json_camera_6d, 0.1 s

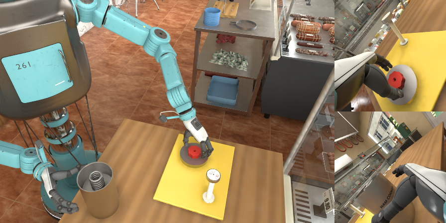R -263 227 767, 100 2 4, 2 66 -75, 96, tips 15 -23 117, 21 116 117, 4 117 118. L 107 145 955, -1 75 66, -76 -43 48, 70, tips 15 -5 125, 23 -90 125, 7 -90 125. Base. Camera 799, 1 -75 -67
{"right": {"position": [-0.263, 0.227, 0.767], "rotation": [0.038, -0.748, -0.663, 0.021, 0.664, -0.748], "gripper": 0.096, "thumb": [0.015, -0.023, 0.117], "index": [0.021, 0.116, 0.117], "middle": [0.004, 0.117, 0.118]}, "left": {"position": [0.107, 0.145, 0.955], "rotation": [-0.648, 0.497, -0.577, -0.762, -0.435, 0.480], "gripper": 0.070, "thumb": [0.015, -0.005, 0.125], "index": [0.023, -0.090, 0.125], "middle": [0.007, -0.090, 0.125]}, "base": [0.000, 0.000, 0.000]}

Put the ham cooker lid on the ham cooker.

{"right": {"position": [-0.234, 0.227, 0.769], "rotation": [0.041, -0.748, -0.663, 0.020, 0.664, -0.747], "gripper": 0.096, "thumb": [0.015, -0.023, 0.116], "index": [0.021, 0.116, 0.117], "middle": [0.004, 0.118, 0.118]}, "left": {"position": [0.106, 0.152, 0.962], "rotation": [-0.648, 0.497, -0.577, -0.762, -0.434, 0.482], "gripper": 0.066, "thumb": [0.014, -0.005, 0.125], "index": [0.023, -0.089, 0.125], "middle": [0.007, -0.089, 0.125]}, "base": [0.000, 0.000, 0.000]}
